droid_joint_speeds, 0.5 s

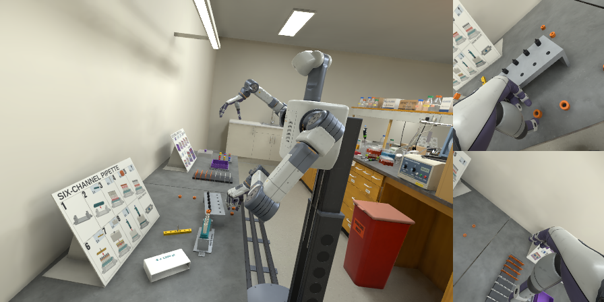R joints 82 103 -51 129 -86 81 -151, 376 -409 462, 0 0 -100, 100 0 0, 96, tips 15 -12 123, 21 106 124, 4 106 125, -13 107 122, -28 104 102. L joints 34 12 -96 111 -4 -101 98, 323 -49 38, 1 0 -100, -100 -6 -1, 14, tips 15 -26 124, 15 -67 125, 6 -43 74, -10 -40 66, -21 -39 59. Torso joints 805. Base. Camera 435 1026 565, -4 -98 -22, -99 2 12

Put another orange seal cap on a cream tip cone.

[0.00, 0.00, 0.00, 0.00, 0.00, 0.00, 0.00, 0.00, 0.000, 0.000, 0.000, 0.000, 0.000, 0.000, 0.000, 0.000, 0.000, 0.000, 0.000, 0.000, 0.000, 0.000, 0.000, -0.02, 0.01, -0.01, -0.07, -0.01, 0.08, 0.00, 0.88, 0.000, -0.005, 0.000, 0.000, 0.004, 0.000, 0.000, 0.000, 0.000, 0.000, 0.000, 0.000, 0.000, 0.000, 0.000, 0.000, 0.000, 0.000, 0.000]
